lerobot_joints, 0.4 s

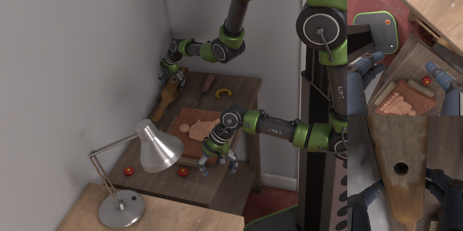R joints 69 14 62 29 -45 133, 298 -685 51, 0 0 -100, -80 60 0, 57, tips 0 -38 145, 12 36 147, -12 36 147. L joints -44 -19 115 -23 -64 -142, 336 27 160, -1 -1 -100, 99 -17 -1, 75, tips 0 47 145, 12 -45 147, -12 -45 146. Torso joints 827. Base. Camera 631 1034 1275, -14 -77 -63, -94 30 -16
{"right_j1.pos": 69.1, "right_j2.pos": 13.8, "right_j3.pos": 62.5, "right_j4.pos": 29.1, "right_j5.pos": -44.7, "right_j6.pos": 132.9, "right_grip.pos": 45, "right_thumb_x.pos": 0.0, "right_thumb_y.pos": -37.7, "right_thumb_z.pos": 144.7, "right_index_x.pos": 11.5, "right_index_y.pos": 36.1, "right_index_z.pos": 146.7, "right_middle_x.pos": -11.5, "right_middle_y.pos": 35.9, "right_middle_z.pos": 146.8, "left_j1.pos": -43.6, "left_j2.pos": -19.0, "left_j3.pos": 115.5, "left_j4.pos": -22.9, "left_j5.pos": -63.7, "left_j6.pos": -141.6, "left_grip.pos": 59, "left_thumb_x.pos": 0.0, "left_thumb_y.pos": 46.7, "left_thumb_z.pos": 145.2, "left_index_x.pos": 11.5, "left_index_y.pos": -44.9, "left_index_z.pos": 146.7, "left_middle_x.pos": -11.5, "left_middle_y.pos": -45.1, "left_middle_z.pos": 146.5, "t1.pos": 827.3, "forward.pos": 0.0, "left.pos": 0.0, "turn_left.pos": 0.0}

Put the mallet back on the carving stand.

{"right_j1.pos": 69.2, "right_j2.pos": 15.5, "right_j3.pos": 56.4, "right_j4.pos": 31.7, "right_j5.pos": -40.9, "right_j6.pos": 129.3, "right_grip.pos": 33, "right_thumb_x.pos": 0.0, "right_thumb_y.pos": -9.0, "right_thumb_z.pos": 136.9, "right_index_x.pos": 11.5, "right_index_y.pos": 12.4, "right_index_z.pos": 141.5, "right_middle_x.pos": -11.5, "right_middle_y.pos": 11.9, "right_middle_z.pos": 139.9, "left_j1.pos": -43.6, "left_j2.pos": -19.0, "left_j3.pos": 115.5, "left_j4.pos": -22.9, "left_j5.pos": -63.6, "left_j6.pos": -141.6, "left_grip.pos": 59, "left_thumb_x.pos": 0.0, "left_thumb_y.pos": 46.4, "left_thumb_z.pos": 145.2, "left_index_x.pos": 11.5, "left_index_y.pos": -45.0, "left_index_z.pos": 146.6, "left_middle_x.pos": -11.5, "left_middle_y.pos": -45.6, "left_middle_z.pos": 145.8, "t1.pos": 827.5, "forward.pos": 0.1, "left.pos": 0.0, "turn_left.pos": 0.0}
